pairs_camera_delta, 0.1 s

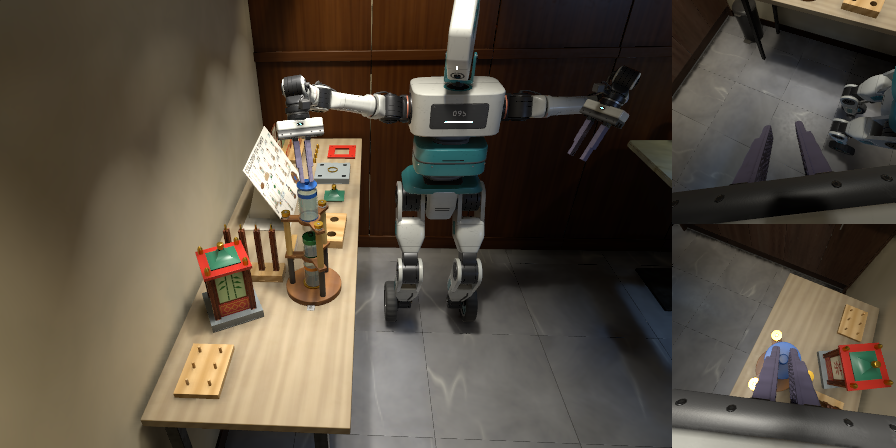R -85 -130 1350, 12 99 8, -98 14 -15, 14. L 784 -225 1526, -41 86 30, -47 -48 74, 36. Base. Camera 1060, -3 -83 -56

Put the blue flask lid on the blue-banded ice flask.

R: position x=+0 y=+4 z=+3 rotation rx=+0.0 ry=+0.1 rz=+0.1 grip=-14 | L: position x=+0 y=+0 z=+0 | base forward=+0 left=+0 turn_left=+0.0
